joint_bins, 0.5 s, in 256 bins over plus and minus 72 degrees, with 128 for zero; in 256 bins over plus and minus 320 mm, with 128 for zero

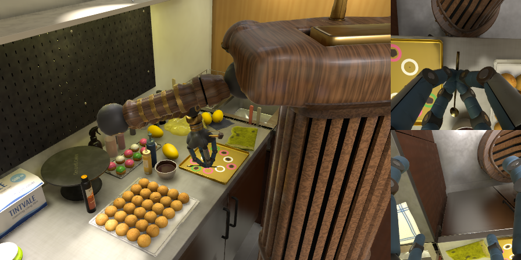R joints 88 69 -103 138 67 -98 -37, 426 -359 231, 0 0 -100, 4 100 0, 195, tips 0 -110 179, 109 0 179, 0 109 179, -109 0 179. L joints 89 75 -123 133 73 -74 56, 346 307 128, -18 -23 -96, -97 -12 21, 0, tips 0 10 177, 9 2 178, -1 -8 178, -9 0 178. Torso joints 518. Base. Camera -859 525 1035, 85 -11 -51, -14 -99 0

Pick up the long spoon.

128 128 128 128 128 128 128 255 128 128 128 128 128 128 128 128 128 128 128 128 126 118 98 136 64 120 162 0 128 128 128 128 128 128 128 128 128 128 128 128 128 128 128 128
